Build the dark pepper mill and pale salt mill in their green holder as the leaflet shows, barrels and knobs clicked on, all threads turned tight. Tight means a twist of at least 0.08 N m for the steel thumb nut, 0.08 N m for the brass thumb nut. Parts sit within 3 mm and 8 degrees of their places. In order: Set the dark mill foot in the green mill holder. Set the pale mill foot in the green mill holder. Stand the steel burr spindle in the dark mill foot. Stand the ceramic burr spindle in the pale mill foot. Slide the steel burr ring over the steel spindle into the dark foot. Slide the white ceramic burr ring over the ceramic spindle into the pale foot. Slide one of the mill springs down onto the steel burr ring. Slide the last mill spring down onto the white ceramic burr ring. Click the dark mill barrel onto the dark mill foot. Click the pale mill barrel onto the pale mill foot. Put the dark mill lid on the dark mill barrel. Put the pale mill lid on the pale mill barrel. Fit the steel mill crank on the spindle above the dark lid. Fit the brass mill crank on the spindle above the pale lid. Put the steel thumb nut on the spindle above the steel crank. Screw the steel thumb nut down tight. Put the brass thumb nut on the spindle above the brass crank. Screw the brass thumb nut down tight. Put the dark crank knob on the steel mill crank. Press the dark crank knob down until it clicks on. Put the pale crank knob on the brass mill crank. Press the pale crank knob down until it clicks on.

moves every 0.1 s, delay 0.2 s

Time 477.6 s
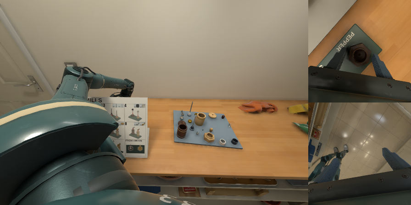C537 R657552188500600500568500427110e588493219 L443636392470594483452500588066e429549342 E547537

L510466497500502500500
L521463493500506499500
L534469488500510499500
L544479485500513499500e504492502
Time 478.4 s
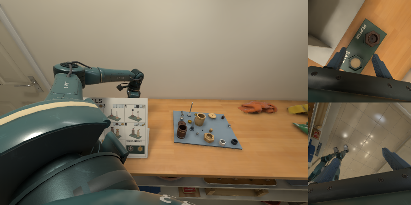C537 R657553188500600500568500427110e589493220 L461617386470595490470500595066e426545341 E547537

L551490482500514498500
L551490483500514498500e529490510
L551491483500515498500
L551489483500515497500
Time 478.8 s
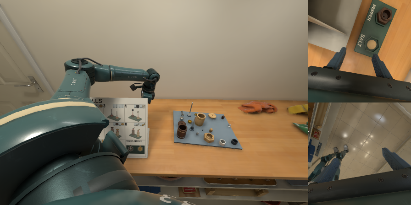C537 R657553188500600500568500427110e589493220 L483612378471596497491500600066e435543345 E547537

L551489482499515497500
L551490482499514498500
L551491483499514498500
L551491483499515498500
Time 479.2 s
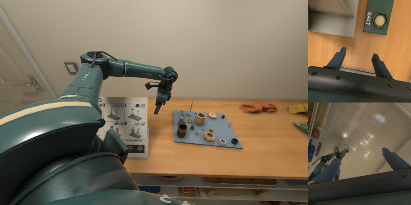C537 R656552188500600500568500427110e588493220 L504607371474596504513500599066e448538348 E547537

L551490482499515498500
L551489482500515497500
L551490482500515497500e541492495
L551490482499514498500
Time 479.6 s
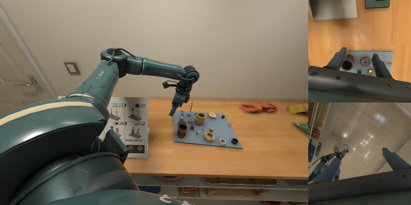C537 R657552188500600500568500427110e588493220 L526603363477597507534501594066e465536349 E547537

L552490483499514498500
L551492482499515498500
L551494482499515498500
L549502482499514498500
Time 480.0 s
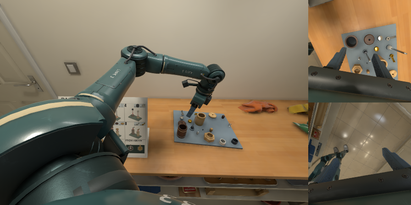C537 R657552188500600500568500427110e588493220 L548598355482598511553500585066e483533346 E547537

L546515483499513498500
L537531487499511499500
L524544492500508499500
L512550496500504499500
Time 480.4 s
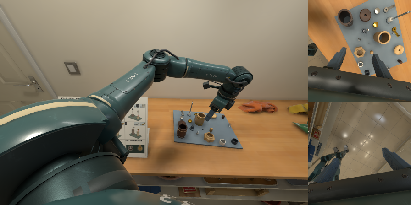C537 R657552188500600500568500427110e588493220 L569600347487598512570500572066e501536339 E547537

L504550499
L501542500
L499530500
L499517500
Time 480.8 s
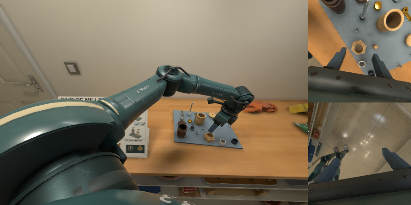C537 R657552188500600500568500427110e588493219 L576622345488599512575501566066e510550334 E547537

L500507500
hold
hold
hold
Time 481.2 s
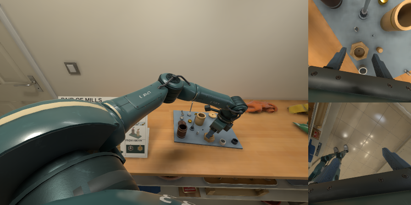C537 R657552188500600500568500427110e589493219 L576628345489599513575500566066e510552334 E547537

Le502494499
Le504488498
Le504485497
Le506485496
Le506483495
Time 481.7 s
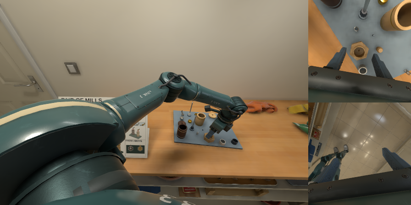C537 R657552188500600500568500427110e589493220 L576628345489599513575500567066e511550333 E547537

Re499499500 Le506486495
L499500501
hold
hold
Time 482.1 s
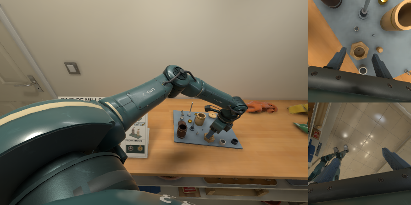C537 R657552188500600500568500427110e589493220 L576628345489599513575500566066e514544331 E547537

hold
L500508499
L500516499500501500500
L500519499
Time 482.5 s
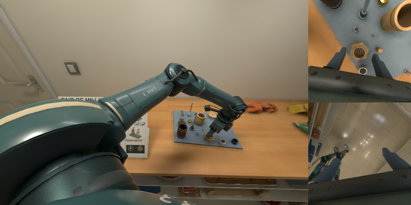C537 R657552188500600500568500427110e588493219 L576628345489599513575500567066e514543331 E547537

L500517500
L500511500
L500506500
hold
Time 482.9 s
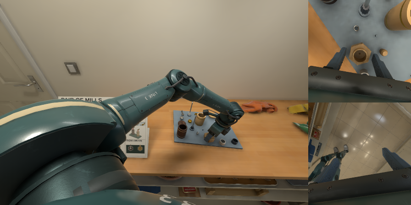C537 R657552188500600500568500427110e588493219 L576636345489599513575500566066e515548330 E547537

hold
L500500500500500500476
hold
hold
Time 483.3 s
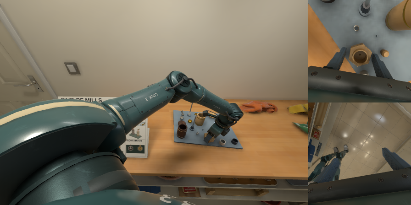C537 R657552188500600500568500427110e588493219 L576637345489599513575500566066e515549330 E547537

hold
hold
hold
L500500500500500500492
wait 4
L500491500
L500481500
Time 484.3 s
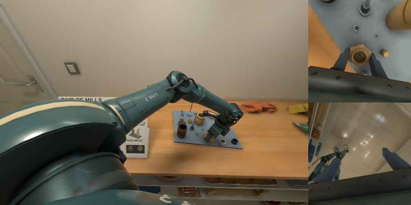C537 R657552188500600500568500427110e588493219 L576637345489599513575500566049e515549330 E547537

L500466501
L500455500499500501500
L500447501
L497445501500498500500
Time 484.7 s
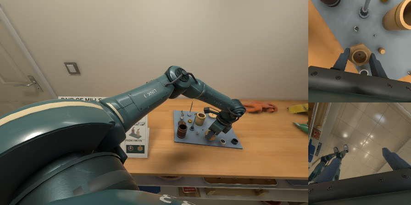C537 R657552188500600500568500427110e588493219 L576629345489599513575500566049e514544331 E547537

L487448506500495500500
L477455510500491501500
L464472517499487501500e467476514
L454490521500483500500e461482517
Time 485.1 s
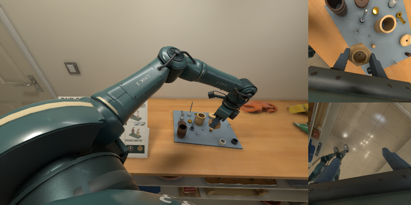C537 R657552188500600500568500427110e588493219 L573606346489599512573500568049e508530334 E547537

L449504523500481500500
L450512523500481501500
L450517522499482501500e458512518
L450517522500482501500e457514516
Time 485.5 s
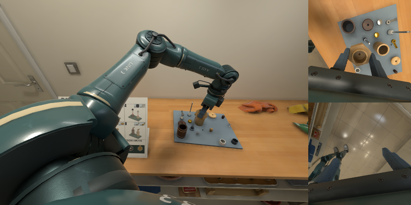C537 R657552188500600500568500427110e589493219 L556600354486599509556500583049e492523341 E547537

L450517522500481501500e456516513
L451516522500481500500e458516510
L451517522500482500500e459516507
L451517522500482500500e459517504
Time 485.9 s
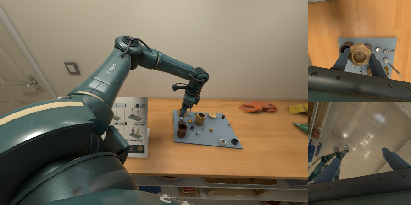C537 R657552188500600500568500427110e589493219 L535607364483598504531501595049e474528347 E547537

L450517522500482501500e460517501
L451516522500482501500e466513499
L451516522500482501500e467514497
L451516522501482500500e467517496
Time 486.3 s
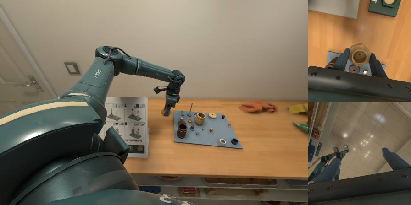C537 R657552188500600500568500427110e588493219 L514614373483598499504501600049e457535349 E547537

L451516522501481500500e471514495
L451516523500481501500
L453516521500483501500
L457514520500484500500
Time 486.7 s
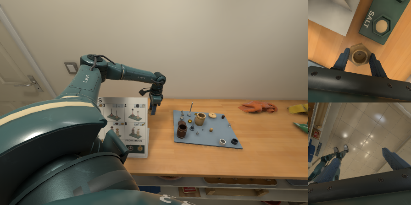C537 R657552188500600500568500427110e589493219 L493621383483598495477501597049e443541347 E547537

L467511515501488500500
L479507510501492500500
L490503505500496501500
hold
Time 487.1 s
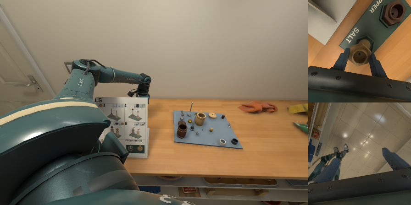C537 R657552188500600500568500427110e589493219 L474627391485598491454501589049e436544345 E547537

L500500500500500500500
hold
hold
L500503499
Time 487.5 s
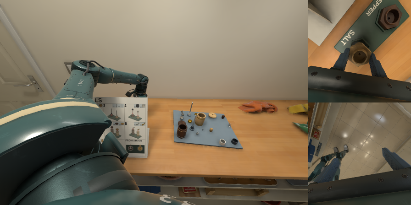C537 R657552188500600500568500427110e588493219 L472628392484598490452501588049e436545345 E547537

L498506499
L497508498501500499500
L497508498
L498510499
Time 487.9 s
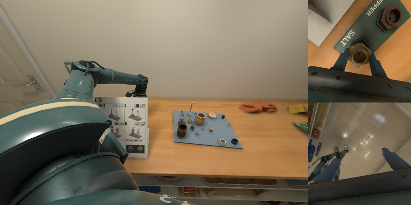C537 R657552188500600500568500427110e588493219 L472629392485598490452501588049e436545345 E547537

L499511499
L500511500
L500509500
L500506500500501500500
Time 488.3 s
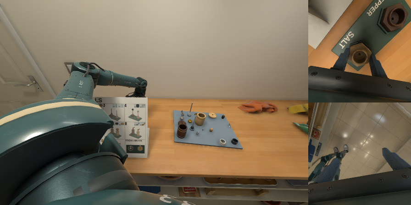C537 R657552188500600500568500427110e588493219 L471634392485599491452501588049e436546345 E547537

hold
hold
hold
L500501500500500500517
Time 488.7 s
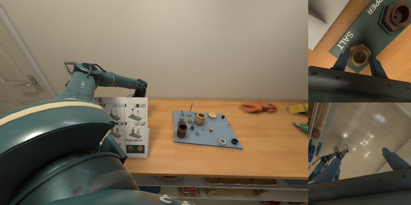C537 R657552188500600500568500427110e588493219 L471636392485599492453501588049e436547346 E547537

hold
hold
L500500500
hold
hold
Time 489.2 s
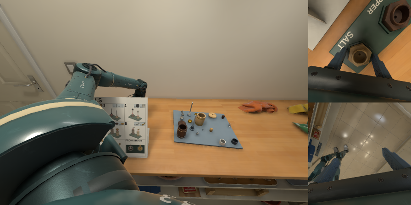C537 R657552188500600500568500427110e588493219 L471636392485599492453501588066e436547346 E547537

L500495500
L500488500
L501475500
L501461500
L503452499e488487494
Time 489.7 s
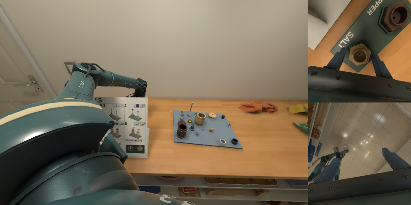C537 R657552188500600500568500427110e588493219 L471634391485599491453501588066e435546345 E547537

L507448497500502500500e490487495
L517451493500505499460e495489497
L528458488500508499460e504489501
L538468483501511499460
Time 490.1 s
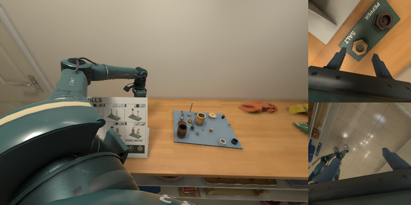C537 R657552188500600500568500427110e589493219 L473615391486599492454500589066e430542343 E547537

L546479480501513498500
L550489478500514497500
L552495476500515497500
L552498476500515497500
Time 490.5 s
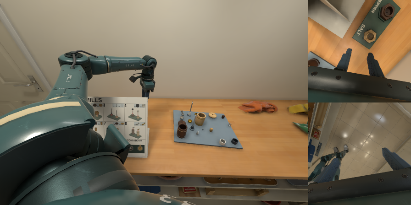C537 R657552188500600500568500427110e588493219 L487600384487599496468500595035e433537344 E547537

L552498477500515496500e530491507
L551498477500515496500e533490506
L551497476500515497500
L551498476500515497500
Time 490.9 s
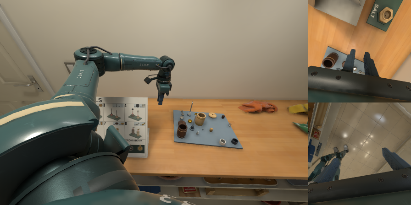C537 R657552188500600500568500427110e588493219 L509599374490600498489501599022e445534347 E547537

L552498476500515496500
L552498477500515496500
L552498476499515497500
L550499477499514497500
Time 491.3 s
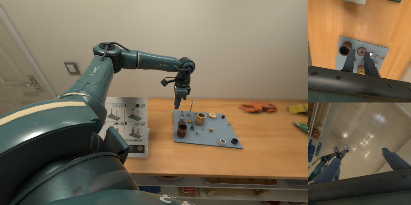C537 R657552188500600500568500427110e588493219 L531597364495600500512500599022e461531349 E547537

L547500478499513497500
L536505483500511497500
L520512490500506498500
L507514497500502499500
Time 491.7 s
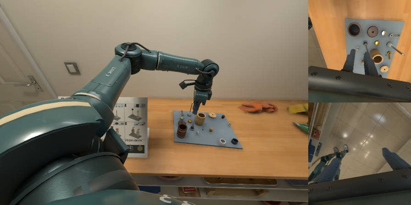C537 R657552188500600500568500427110e588493219 L552597354499600500532501595022e479532347 E547537

L502508500
hold
hold
hold
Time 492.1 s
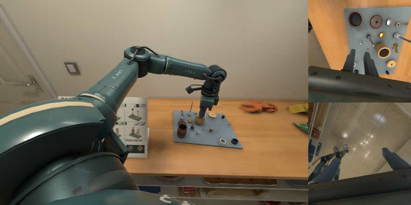C537 R657552188500600500568500427110e588493219 L558601351501600500538500593022e484534346 E547537

B501498502
B505493509
B511486518
B516479528
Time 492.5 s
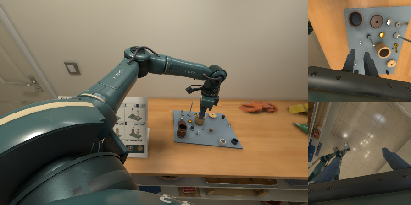C537 R657552188500600500568500427110e589493219 L558601351501600500537500593022e484534346 E547537

B520473535
B523469540
B525467542
B526468543
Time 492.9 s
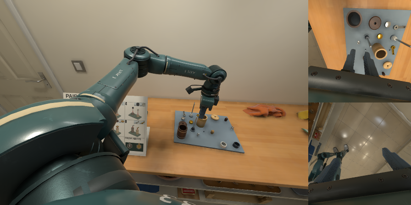C537 R657552188500600500568500427110e588492219 L558601351501600500537500593022e484534346 E547537

B524470541
B521473537
B517477530
B512484521
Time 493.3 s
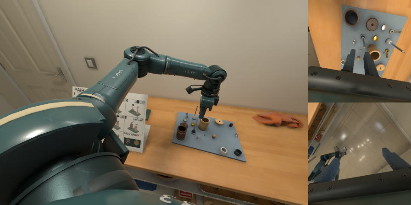C537 R656552188500600500568500427110e590493220 L558601351501600500537500593022e483534346 E547537

B506491511
hold
hold
hold
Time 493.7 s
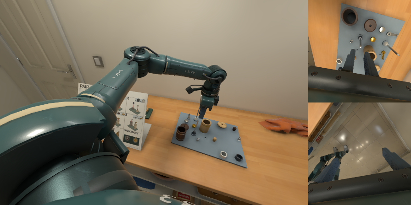C537 R656552188500600500568500427110e588493219 L558601351500600500537500593022e483534346 E547537

L500500500
hold
hold
hold
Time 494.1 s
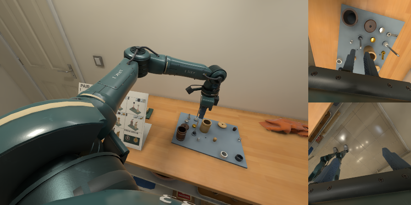C537 R657552188500600500568500427110e588493219 L558601351501600500537500593022e483534346 E547537

L499507501
L499517502
L499529502
L499536501499500500500
L499540500
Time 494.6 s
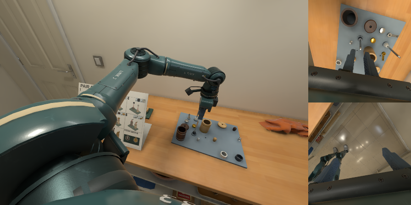C537 R657552188500600500568500427110e588493219 L557604352501600500537500593022e483535347 E547537

L500538500500500500500
L500530500
L500521500
L500511500
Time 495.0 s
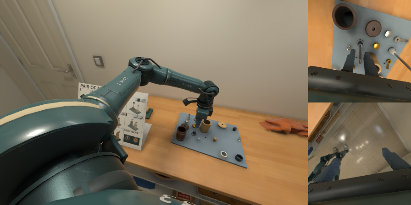C537 R657552188500600500568500427110e588493219 L557622352500600499537501593022e486545346 E547537

L500505500
L500501500
hold
L500500500500500500477
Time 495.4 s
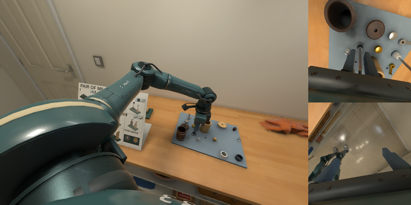C537 R657552188500600500568500427110e588493219 L557626352500600499537501593022e487546346 E547537

hold
hold
hold
hold
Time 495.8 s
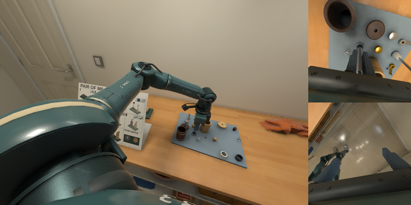C537 R657552188500600500568500427110e588493219 L557626352500600499537500593008e487546346 E547537

hold
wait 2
L500491500
L498481501
L488473507
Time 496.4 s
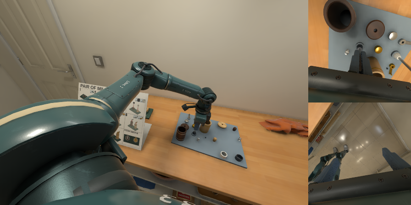C537 R657552188500600500568500427110e588493219 L557625352500600499537500593004e486546346 E547537

L475472515500499500500
L462480522
L454492526499498500500
L450498529e457497504
